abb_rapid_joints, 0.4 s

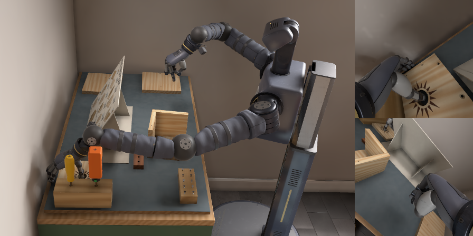R joints 101 30 -76 110 79 -79 47, 491 -8 208, 0 0 -100, 82 57 0, 0, tips 21 44 81, 18 45 124, 6 44 74, -10 40 66, -22 39 60. L joints 73 43 -44 35 51 -62 5, 709 559 35, -1 0 -100, -94 -34 1, 88, tips 15 5 124, 21 -98 125, 4 -98 125, -12 -98 122, -28 -99 105. Torso joints 623. Base. Camera 60 1582 1093, 20 -81 -55, -95 -29 8
T_ROB_R: MoveAbsJ [101.5,30.2,-76.4,110.0,79.3,-79.1,47.2], vmax, fine, tool0;
T_ROB_R: g_MoveTo 0.0;
T_ROB_R: Set_thumb [20.8,43.7,80.5];
T_ROB_R: Set_index [17.7,45.2,123.6];
T_ROB_R: Set_middle [5.9,43.7,74.4];
T_ROB_R: Set_ring [-10.1,39.7,66.3];
T_ROB_R: Set_little [-21.9,39.2,59.8];
T_ROB_L: MoveAbsJ [73.0,42.9,-43.9,35.1,51.3,-61.8,5.2], vmax, fine, tool0;
T_ROB_L: g_MoveTo 87.7;
T_ROB_L: Set_thumb [15.0,4.5,124.3];
T_ROB_L: Set_index [20.7,-98.0,125.3];
T_ROB_L: Set_middle [4.2,-98.4,125.2];
T_ROB_L: Set_ring [-12.2,-98.4,121.8];
T_ROB_L: Set_little [-27.9,-98.7,105.3];
Set_torso [623.1];
Set_base [0.0,0.0,0.0];

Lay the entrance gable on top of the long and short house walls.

T_ROB_R: MoveAbsJ [101.4,30.2,-76.4,109.9,79.3,-79.1,47.2], vmax, fine, tool0;
T_ROB_R: g_MoveTo 0.3;
T_ROB_R: Set_thumb [20.9,44.3,80.6];
T_ROB_R: Set_index [17.4,46.5,124.1];
T_ROB_R: Set_middle [5.9,43.7,74.3];
T_ROB_R: Set_ring [-10.1,39.7,66.2];
T_ROB_R: Set_little [-22.3,38.4,60.5];
T_ROB_L: MoveAbsJ [72.5,42.7,-43.7,34.7,51.3,-61.0,5.0], vmax, fine, tool0;
T_ROB_L: g_MoveTo 81.7;
T_ROB_L: Set_thumb [15.0,-1.5,124.3];
T_ROB_L: Set_index [20.7,-93.0,125.3];
T_ROB_L: Set_middle [4.2,-93.1,125.1];
T_ROB_L: Set_ring [-12.2,-94.4,121.8];
T_ROB_L: Set_little [-27.9,-96.7,106.3];
